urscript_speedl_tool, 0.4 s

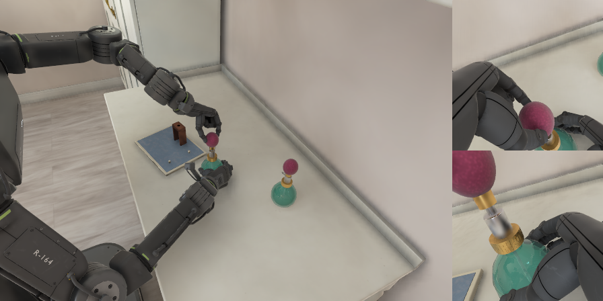R -28 643 637, -32 47 82, 93 -2 37, 64, tips 13 2 104, 18 77 106, 4 81 106, -10 77 102, -23 77 91. L -29 521 642, 23 94 -26, -78 2 -63, 19, tips 12 -17 104, 12 -60 105, 5 -37 53, -8 -35 47, -18 -35 42. Base. Camera 1446, 2 67 74, 100 -2 0

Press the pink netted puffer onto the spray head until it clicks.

speedl(in_tool([0.000, 0.000, 0.000, 0.00, 0.00, 0.00]), a=5) # right
rq_move(99) # right
set_thumb([0.000, 0.000, 0.000]) # right
set_index([0.000, 0.000, 0.000]) # right
set_middle([0.000, 0.000, 0.000]) # right
set_ring([0.000, 0.000, 0.000]) # right
set_little([0.000, 0.000, 0.000]) # right
speedl(in_tool([-0.001, -0.001, 0.003, 0.00, 0.01, 0.00]), a=5) # left
rq_move(243) # left
set_thumb([0.000, 0.000, 0.000]) # left
set_index([0.000, 0.000, 0.000]) # left
set_middle([0.000, 0.000, 0.000]) # left
set_ring([0.000, 0.000, 0.000]) # left
set_little([0.000, 0.000, 0.000]) # left
set_base([0.000, 0.000, 0.000])
